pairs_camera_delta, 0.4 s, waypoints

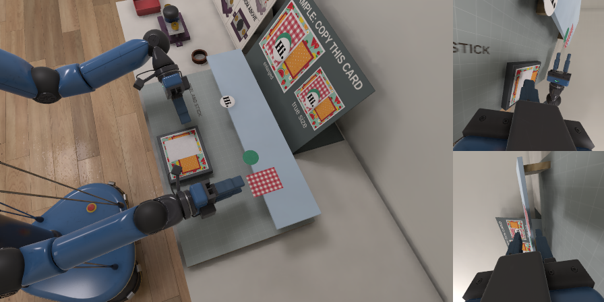R 27 88 708, 90 -29 32, -14 50 85, 30. L -120 -93 805, 34 93 14, 24 6 -97, 0. Base. Camera 1630, 3 -44 -90

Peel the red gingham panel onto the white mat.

R: position x=+10 y=+7 z=-5 rotation rx=+1.6 ry=+3.0 rz=+4.1 | L: position x=+1 y=-1 z=+0 rotation rx=+0.2 ry=+0.1 rz=+0.5 | base forward=+0 left=+0 turn_left=+0.0
